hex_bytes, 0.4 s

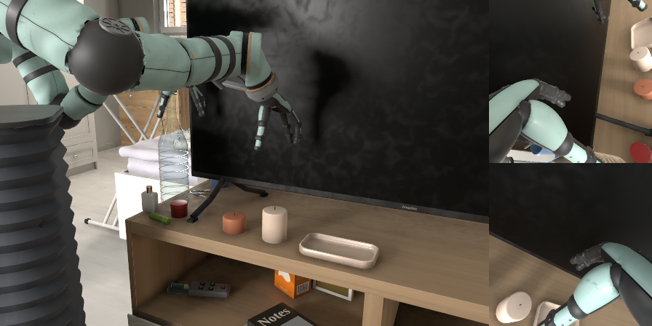R 66 173 829, 0 100 0, 76 0 65, 81, tips 13 -10 103, 18 89 104, 3 90 105. L -151 132 974, 0 100 0, -95 0 -30, 81, tips 13 10 103, 18 -89 104, 3 -89 105. Camera 390, 0 25 97, 100 0 0

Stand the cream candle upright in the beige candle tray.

7FF8069E580A8068020008008008008008008008008008007FB7F59D67EE7FC7FF000800800800800800800800800800
